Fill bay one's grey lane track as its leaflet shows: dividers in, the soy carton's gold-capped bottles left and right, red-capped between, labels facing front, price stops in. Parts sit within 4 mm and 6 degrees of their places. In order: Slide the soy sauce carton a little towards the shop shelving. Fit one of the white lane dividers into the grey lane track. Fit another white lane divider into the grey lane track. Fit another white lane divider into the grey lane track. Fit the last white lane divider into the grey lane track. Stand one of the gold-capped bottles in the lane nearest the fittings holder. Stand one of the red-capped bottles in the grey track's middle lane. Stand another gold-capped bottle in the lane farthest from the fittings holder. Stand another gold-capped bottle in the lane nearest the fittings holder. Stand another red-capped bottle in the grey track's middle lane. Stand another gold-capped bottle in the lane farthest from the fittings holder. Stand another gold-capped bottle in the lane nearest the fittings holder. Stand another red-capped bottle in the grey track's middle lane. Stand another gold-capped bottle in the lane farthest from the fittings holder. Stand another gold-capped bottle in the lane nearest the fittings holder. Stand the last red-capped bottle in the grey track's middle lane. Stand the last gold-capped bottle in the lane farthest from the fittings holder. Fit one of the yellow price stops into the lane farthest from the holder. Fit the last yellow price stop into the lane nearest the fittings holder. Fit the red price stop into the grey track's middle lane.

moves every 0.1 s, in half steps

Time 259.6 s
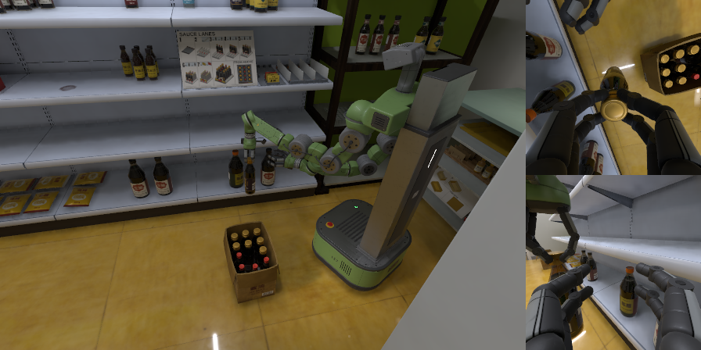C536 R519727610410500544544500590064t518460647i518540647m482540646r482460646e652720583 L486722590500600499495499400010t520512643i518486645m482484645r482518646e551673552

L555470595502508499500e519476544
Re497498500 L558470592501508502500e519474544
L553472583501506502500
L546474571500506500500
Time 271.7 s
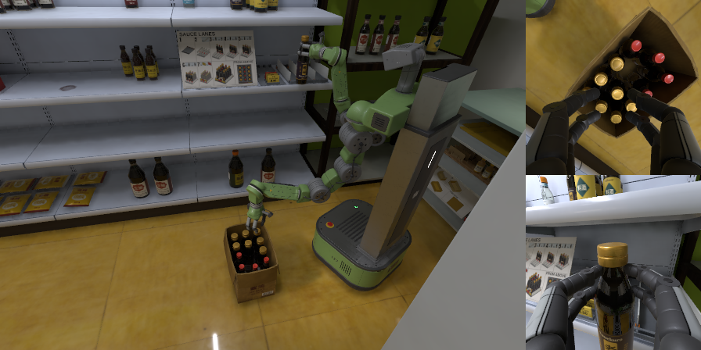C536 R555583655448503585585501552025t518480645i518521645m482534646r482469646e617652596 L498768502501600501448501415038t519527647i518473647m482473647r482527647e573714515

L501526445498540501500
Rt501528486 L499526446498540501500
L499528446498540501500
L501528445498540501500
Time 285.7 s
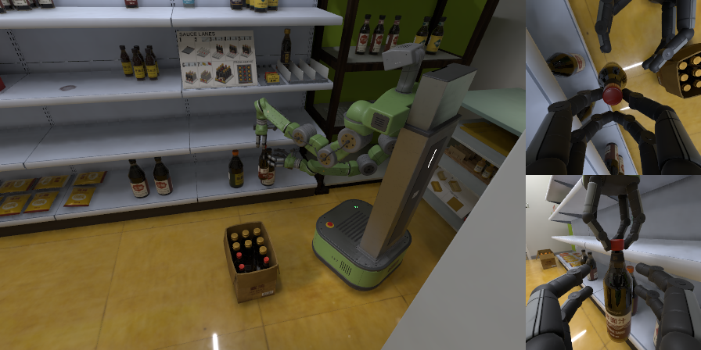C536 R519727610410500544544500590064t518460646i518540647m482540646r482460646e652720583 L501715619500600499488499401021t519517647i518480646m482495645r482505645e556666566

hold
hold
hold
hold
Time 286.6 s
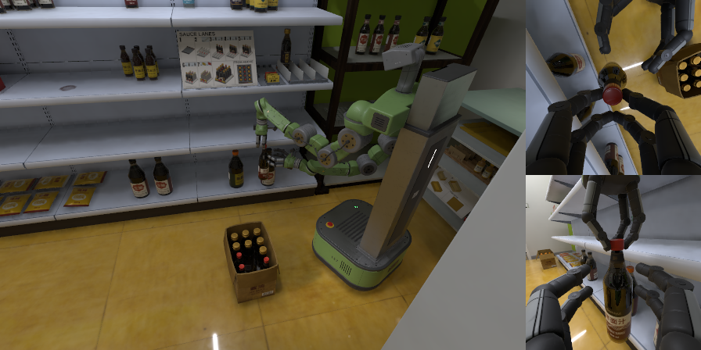C536 R519727610410500544544500590064t518460646i518540647m482540646r482460646e652719583 L502715619500600499488499401021t519517647i518480646m482495645r482505645e556666566

R501498502t500497500i500503500m500503500r500497500
R500508503t500492500i500508500m500508500r500492500 L502492499502502499500
R498520504 L502492499502504499500
R497542505 L502492499499506498500
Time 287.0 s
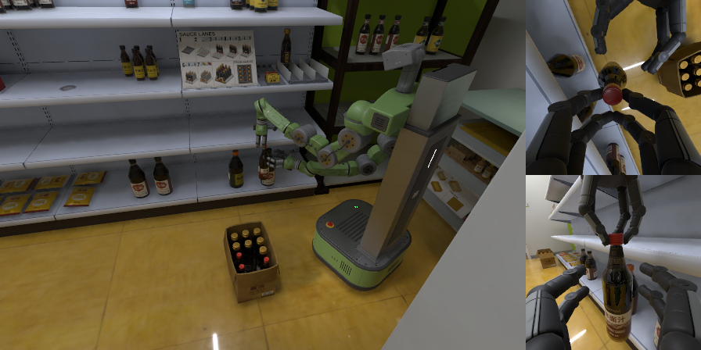C536 R518731611410500544544500590077t518453646i518546647m482547646r482453646e651720583 L501715618500600500486500401021t519517647i518480646m482495645r482505645e556666566

R493556511 L503492500499506498500
R487562516 L503492500500504500500
R480552517501500502500
R468532518
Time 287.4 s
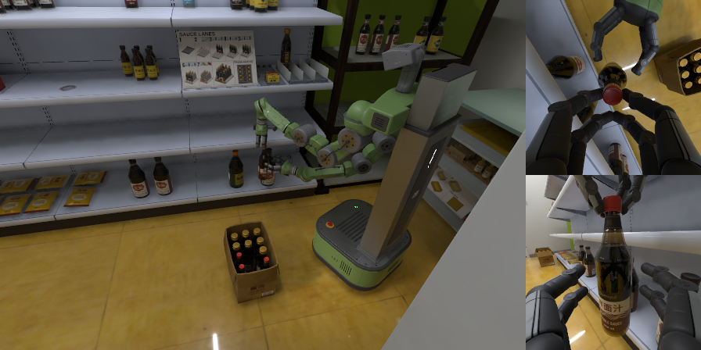C536 R514743614410499544544500590079t518453646i518547647m482548646r482452646e645718584 L501715619500600500484500401021t519517647i518480646m482495645r482505645e556666566

R461514522
R464502519
R475500513
R488496507
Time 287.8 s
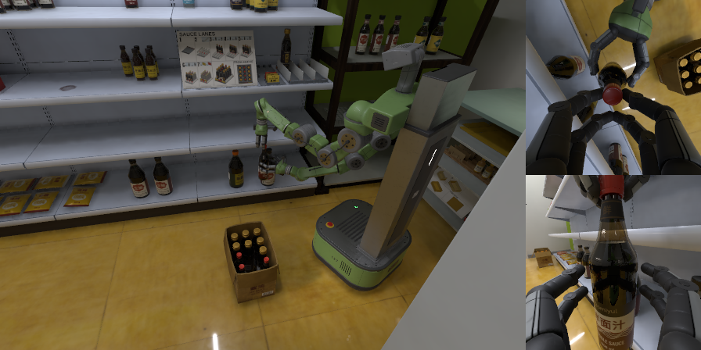C536 R507744618410499544544500590079t518453646i518548647m482548646r482452646e634713586 L501715619500600500484500401021t519517647i518480646m482495645r482505645e556666566

hold
hold
hold
Rt500506500i500495500m500494500r500505500
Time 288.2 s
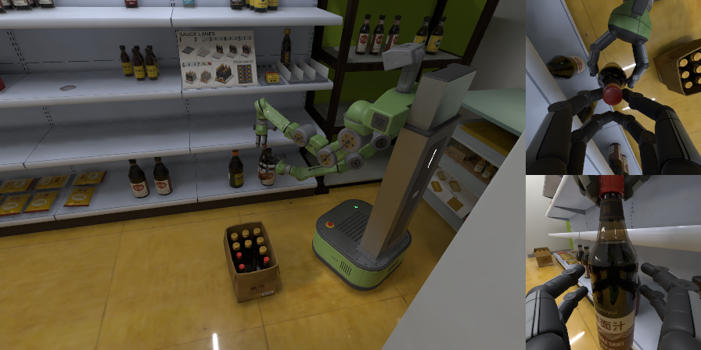C536 R507744618410499544544500590079t518453646i518548647m482548646r482452646e633712586 L501715619500600500484500401021t519517647i518480646m482495645r482505645e556666566

Rt500512500i500490500m500489500r500511500
Rt500512500i500488500m500487500r500512500
Rt500510500i500488500m500489500r500512500
Rt500507499i500488498m500487499r500511499
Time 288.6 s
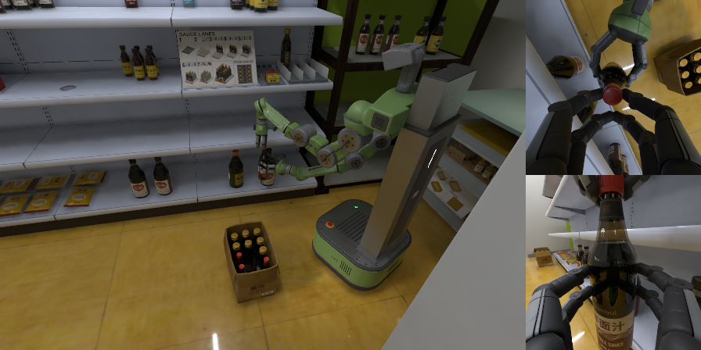C536 R507744618410500544544500590061t518462647i518539647m482539647r482462647e633712586 L501715619500600499484499401021t519517647i518480646m482495645r482505645e556666566

Rt500522494i500468491m500467491r500531491
Rt500536487i500451479m500450479r500548480
Rt500537486i500449478m500448477r500550478
Rt500536487
Rr500548479
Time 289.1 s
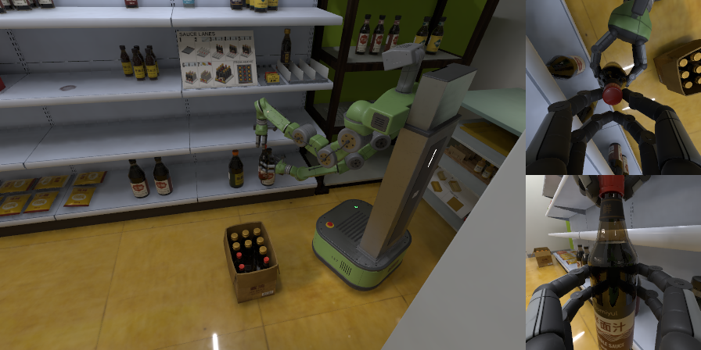C536 R507744618410500545545500590057t518464646i518538646m482538646r482464646e633712586 L501715619500600499484499401021t519517647i518480646m482495645r482505645e556666566

Ri500449478
R503498500500500500500
Lt499478489i501531485
L503496497t499487495i501518494m500516492r500484492
Lt500499500i500502500m500502500r500498500
Lt500501500i500499500m500499500r500501500
R502492499 Lt500502499i500499499m500499499r500501499
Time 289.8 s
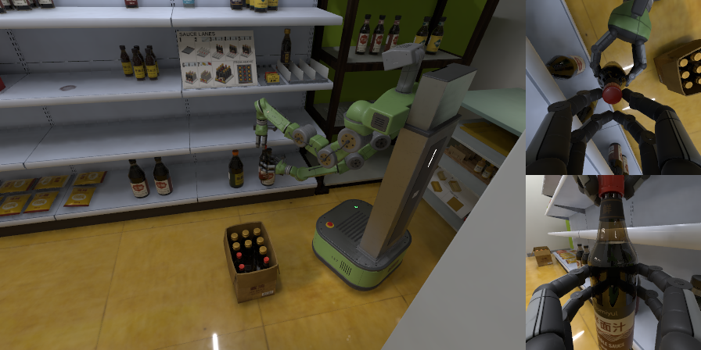C536 R507745618410500545545500590057t518464646i518538646m482538646r482464646e633712586 L501715618500600500484500401023t519518647i518478647m482494646r482506646e556666566

Lt500502499i500499499m500499499r500501499
Lt500502500i500498500m500498500r500502500
R500490500 Lt500507500i500492500m500488500r500512500
Lt500509500i500489500m500482501r500518501
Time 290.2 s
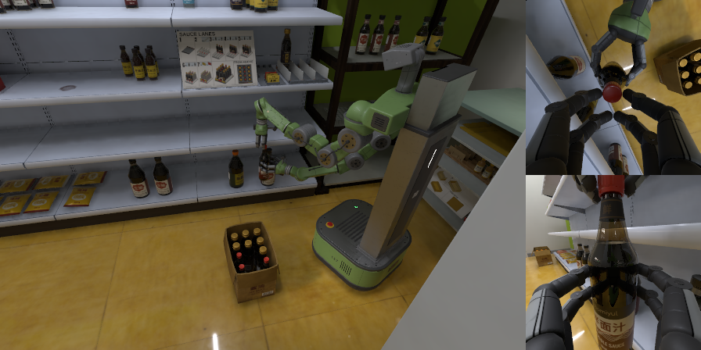C536 R507745618410500544544500590057t518464646i518538646m482538646r482464646e633712586 L501715618500600500484500401028t519520647i518476646m482492645r482508645e556666566

L503498500t500506500i500492500m500483501r500517501
Li500497500
Li500501500
Li500503500m500498500r500502500
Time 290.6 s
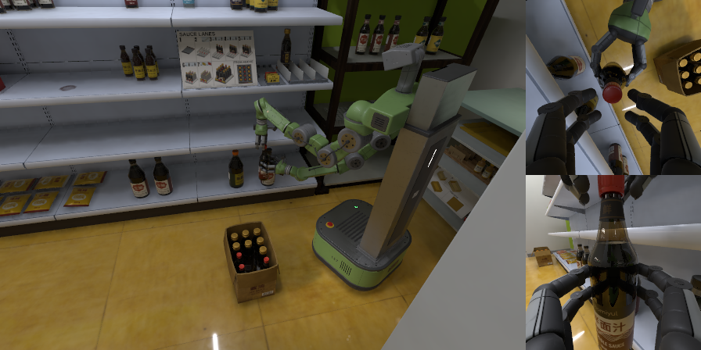C536 R507745618410500544544500590057t518464646i518538646m482538646r482464646e633712586 L501715619501600499484500401043t519527647i518468646m482474646r482526646e556666566

L503492497i500504500
L503484497i500504500
L503470500
L503454500
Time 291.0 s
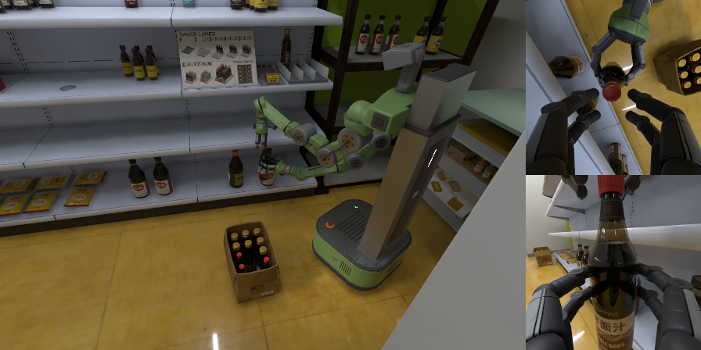C536 R507745618410500544544500590057t518464646i518538646m482538646r482464646e633712586 L501712618501600499484500401039t519527647i518472646m482473646r482527646e556664566

R506494498 L503448500
R516492492 L503458497e495484504
R533492483 L503476495
R555488473 L503496487
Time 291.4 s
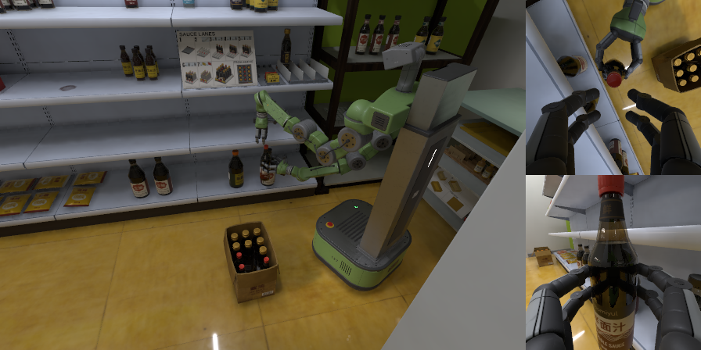C536 R510744616410500545545500590057t518464646i518538646m482538646r482464646e637714585 L501704618500600500484500401039t519527647i518472646m482473646r482527646e556660566

R574480467 L500516474500498500500
R585458468501502502500 L497528456501496502500
R582430476501506502500 L495540437500492500500
R569408492501508502500 L492552421500490500500
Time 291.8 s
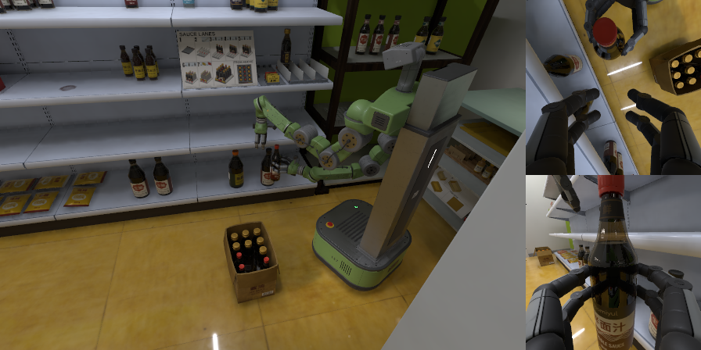C536 R527737610411501546546500589057t518464646i518538646m482538646r482464646e658721583 L500710609500600500487500401039t519527647i518472646m482473646r482527646e557666560

R555394504501508502500 L491558414500490500500
R552392509501508502500 L491562411498492501500
R552390509500508503500e537502501 L491560411498492501500
R551390512500508503500 L491562411500490500500
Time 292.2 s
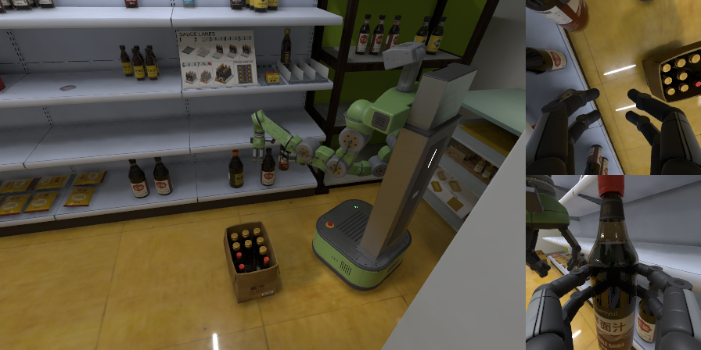C536 R539716612414501551551500586057t518464646i518538646m482538646r482464646e669722583 L498723591500600500493500400039t519527647i518472646m482473646r482527646e561678549

R550390513501510502500 L491560411499490498500
R547388516503510503500 L491560411497490500500
R545390517503510503500 L491560411498490501500
R543390521501510502500 L491562411500490500500
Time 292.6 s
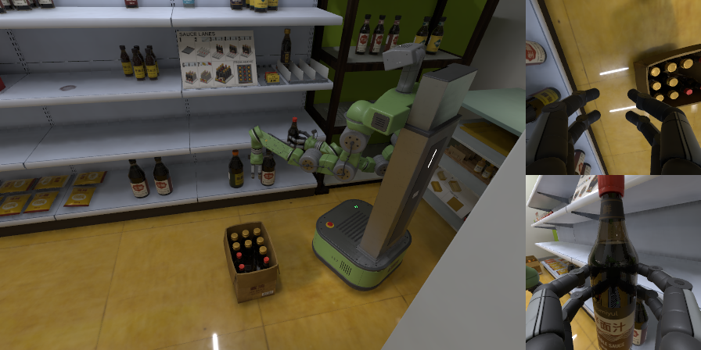C536 R549694615417500556556500583057t518464646i518538646m482538646r482464646e673720583 L496737572500600500501500400039t519527647i518472646m482473646r482527646e564688539

R540388527501510502500 L491560411500490500500
R538388531501510502500 L491560411498490501500
R535390533501510502500 L491560411500490503500
R532390536501512502500 L491560411500490503500
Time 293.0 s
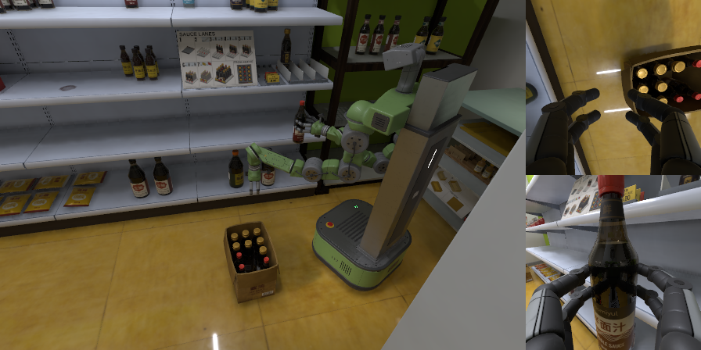C536 R557672621421500562562500579057t518464646i518538646m482538646r482464646e670715583 L493750553500600500508500400039t519527647i518472646m482473646r482527646e567695531

R529390538500512500500 L490560412498488501500
R527390542500510500500 L490560412498488501500
R524394545501510502500 L491560411498490501500
R521394547501512502500 L491560411498490501500
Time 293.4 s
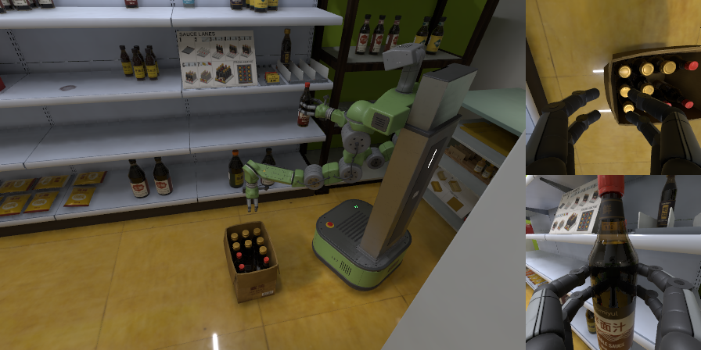C536 R562650630426501568568500574057t518464646i518538646m482538646r482464646e658708585 L491764534501600500516500401039t519527647i518472646m482473646r482527646e567701525

R521394547501512502500 L490560412500488503500
R522394549500510503500 L490560412500488503500
R521396547498510501500 L491554417498488501500
R521394547500510500500 L493546428498490501500
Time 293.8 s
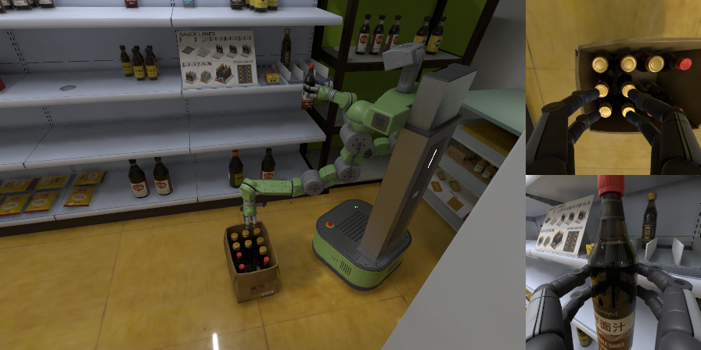C536 R566631640431500573573500569057t518465646i518538646m482538646r482464646e645696589 L489776517501600501524500403039t519527647i518472646m482473646r482527646e565704519

R521394547501510502500 L493536444500492503500
R522394549501510502500 L495524463
R525404549501510502500 L499510480498498501500
R528422552 L501502492
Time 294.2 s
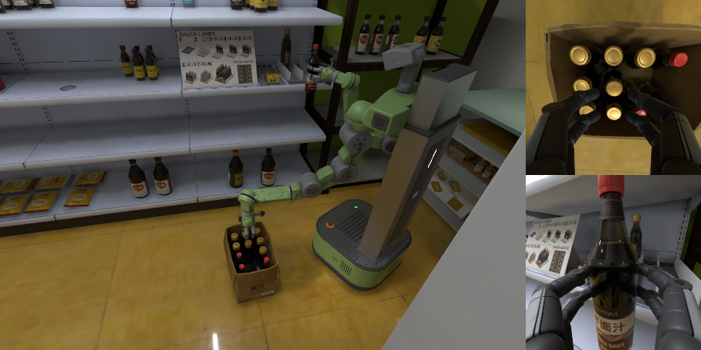C536 R570607652437500578578500563057t518465646i518538646m482538646r482464646e634679596 L488784506500600500529500404039t519527647i518472646m482473646r482527646e563705515

R525446546500504500500e482462538
R521468535
R514484520
hold
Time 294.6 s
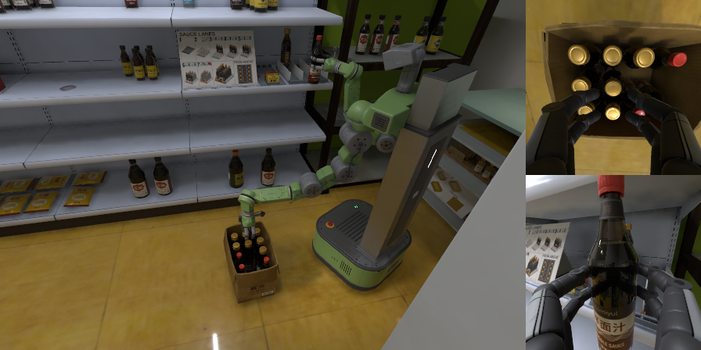C536 R574600660439501579579500561057t518465646i518538646m482538646r482464646e632673602 L488784506500600500529500404039t519527647i518472646m482473646r482527646e563705515

hold
hold
R503496500
hold
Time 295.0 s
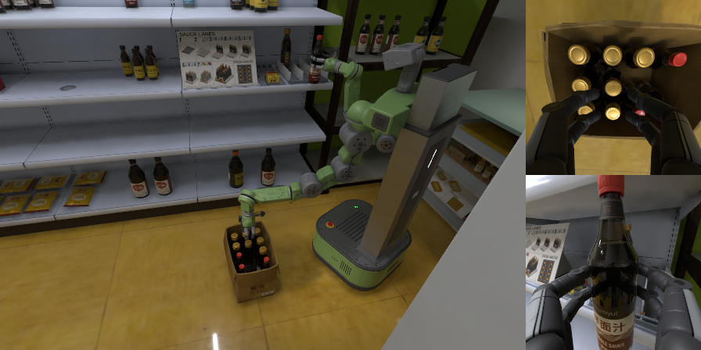C536 R574600660439501579579500561057t518465646i518538646m482538646r482464646e632673602 L488784506500600500529500404039t519527647i518472646m482473646r482527646e563705515

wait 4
L500498500
hold
L500498500
hold
hold
R502496509501500502500 L501506502
R499496521 L501518502
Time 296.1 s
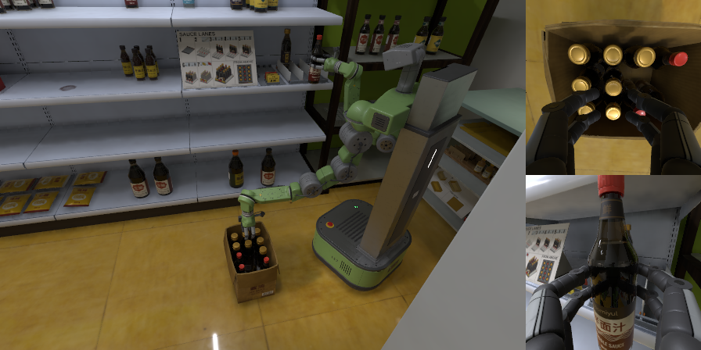C536 R574600661439500579579500561057t518464646i518538646m482538646r482464646e632673603 L487784506500600500529500404039t519527647i518472646m482473646r482527646e562705515

R494494544501500502500 L503536500
R489494561 L503550500
R487494575503500500500 L504552502500498503500
R485496582 L504544502500498503500
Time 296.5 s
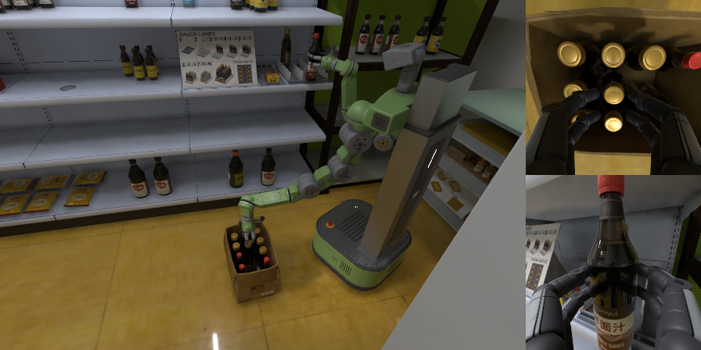C536 R571600673439500579579500561057t518465646i518538646m482538646r482464646e632672611 L488794507500600500529500404039t519527647i518472646m482473646r482527646e560707515

R486496584 L503538500
R485496582 L502534499
R485502582 L502528499
R485510582 L502520499
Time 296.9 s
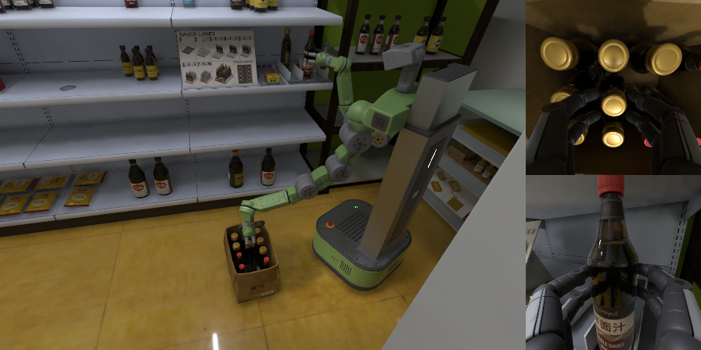C536 R567600692439500579579500561057t518464646i518538646m482538646r482464646e632669621 L488802507500600500530500404039t519527647i518472646m482473646r482527646e558707515

R485512582 L500508500
R485508582
R485500582
R485496582
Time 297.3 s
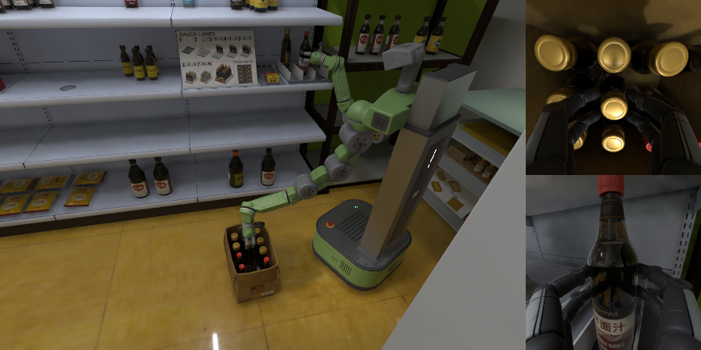C536 R563603708439500579579500561057t518465646i518538646m482538646r482464646e633666629 L488804507500600500530500404039t519527647i518472646m482473646r482527646e557707515

R485494582
R485494582
R488492577
R489492569
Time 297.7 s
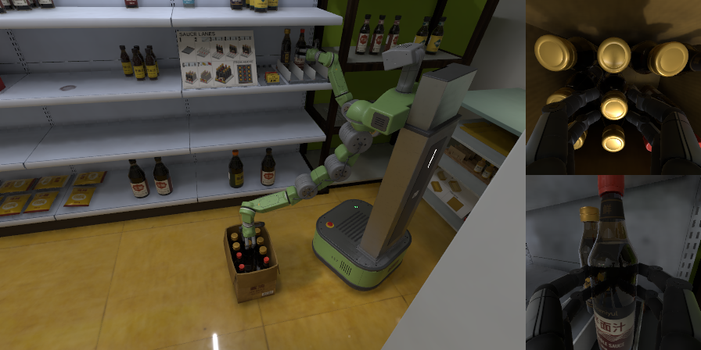C536 R558604728439500579579500561057t518465646i518538646m482538646r482464646e632659638 L488804507500600500530500404039t519527647i518472646m482473646r482527646e557707515

R492492553
R493494539
R496496529e490498526 Le498498501
R498498523e485516528 Le498496501
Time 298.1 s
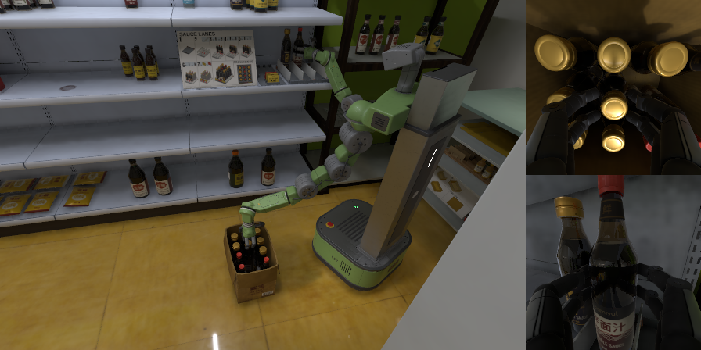C536 R556604738439499579579500561057t518465646i518538646m482538646r482464646e631655643 L488804507499600500530500404039t519527647i518472646m482473646r482527646e557707515

R500500510e490518519 Le497496500
R503496500500500500500
hold
hold
